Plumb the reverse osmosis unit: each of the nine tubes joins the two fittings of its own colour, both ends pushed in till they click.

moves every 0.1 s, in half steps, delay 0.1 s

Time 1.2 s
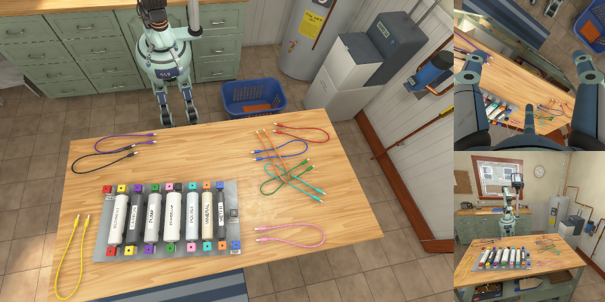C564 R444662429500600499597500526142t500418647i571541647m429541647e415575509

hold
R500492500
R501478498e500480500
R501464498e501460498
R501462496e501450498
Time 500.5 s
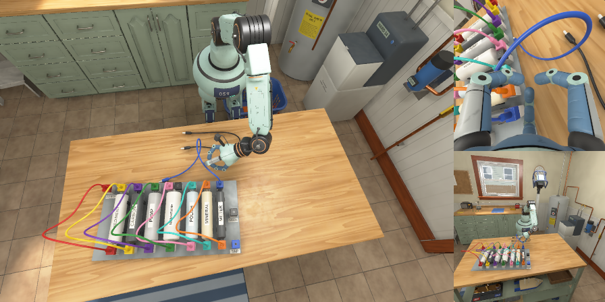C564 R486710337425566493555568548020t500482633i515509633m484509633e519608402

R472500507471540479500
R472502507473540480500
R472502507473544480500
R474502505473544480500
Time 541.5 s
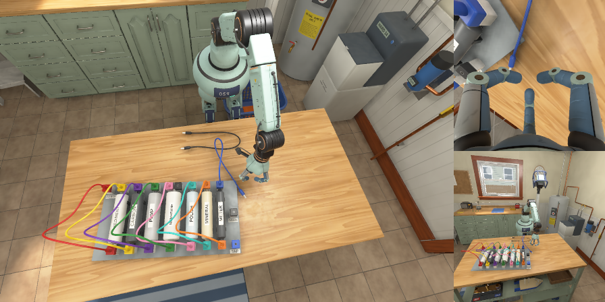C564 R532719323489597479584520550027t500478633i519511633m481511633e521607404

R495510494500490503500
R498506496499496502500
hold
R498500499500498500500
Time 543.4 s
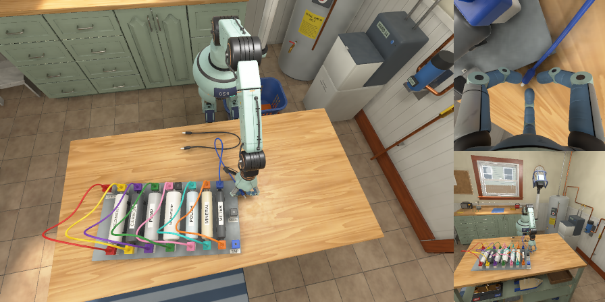C564 R525731312497598483582512556027t500478633i519511633m482511633e515621395

R500508500503504502500
R500512500
R500510500
R500510500
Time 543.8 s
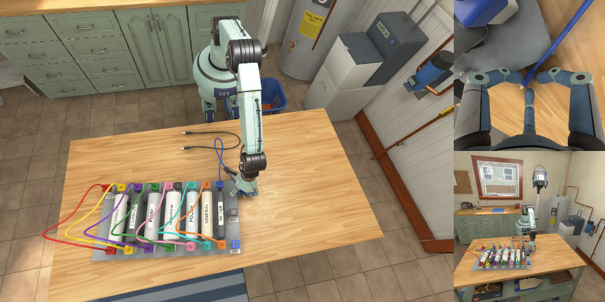C564 R525733312496599484583512555027t500478633i519511633m482511633e516623394

R500510500
R500510500
R500508500
R500500500
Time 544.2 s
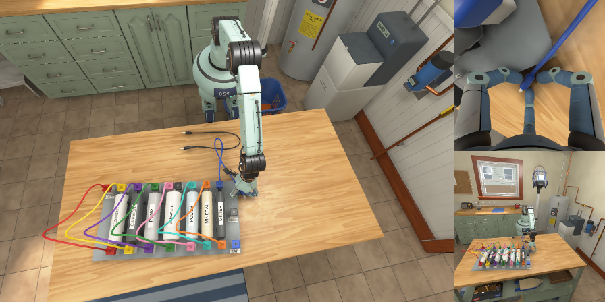C564 R525735312496599484583512555027t500479632i519511633m482511633e516624394

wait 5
Rt500502500i498499500m502499500
Rt500505500i496497500m504497500
Ri496497500m504497500
Rt500504500i495497500m505497500
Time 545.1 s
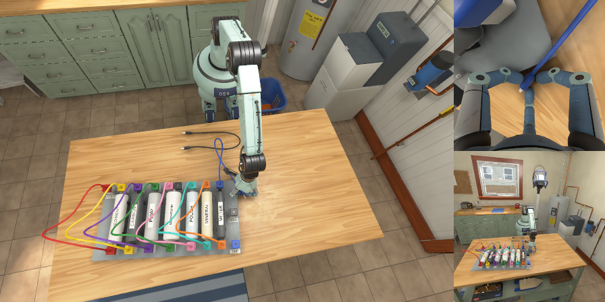C564 R525735312496599484583512555023t500481633i517510633m483510633e516624394

Rt500499500i498499500m500500499
Rt500503497i495497496m505497496
Rt500508494i489493491m511493491
Rt500511493i487492489m513492490
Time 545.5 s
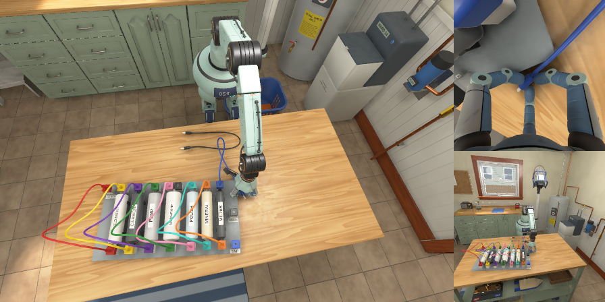C564 R525735312496599484583512555017t500482633i514508633m486508632e516624394

Rt500510494i489493492m510493493
R502502501i491494494m507493495
Rt500511494m505493497
hold
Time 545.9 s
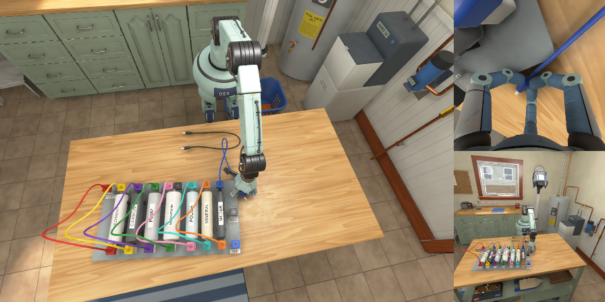C564 R525735312496599484583512555007t500483633i507504628m495508627e516624394

Rt500511492i493496495m505492496
R500504500t500512491i491496494m506491495
Rt500513490i490496493m507490494
hold
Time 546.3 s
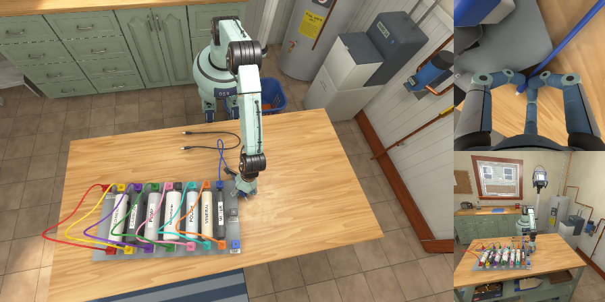C564 R525735312496599484583512555006t500484633i507503628m496508627e516624394

R498506499
hold
R500504500t500515490i488496493m508489494
R500498500t500514491
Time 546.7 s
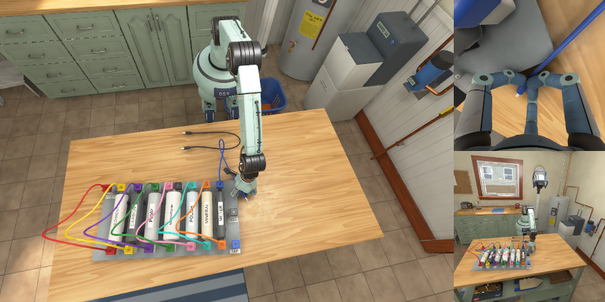C564 R525735312496599484583512555003t500485632i506501627m497508626e516624393

R500490500i490497495
R500482500t500515490i489497493m509488493
R500476500m509488492
R500472500t500516489i488496492
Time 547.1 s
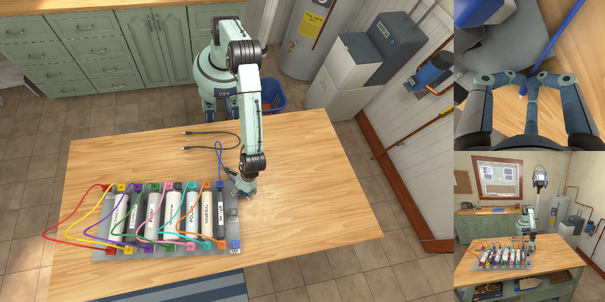C564 R525733312496599484583512555002t500487633i505499628m498508628e516623394

R500466500i487496491m509487491
R500472500t500516488
Rm510487490
Rt500513491i486495489m511487489
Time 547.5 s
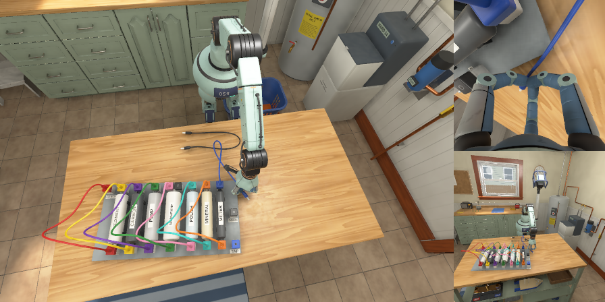C564 R525727313496599484583512555000t500490632i505500630m498508629e516619396

Rt500503502i497501503m499494503
Ri498502503m498494503
Rt500505500
Rt500508494i491498494m506492494
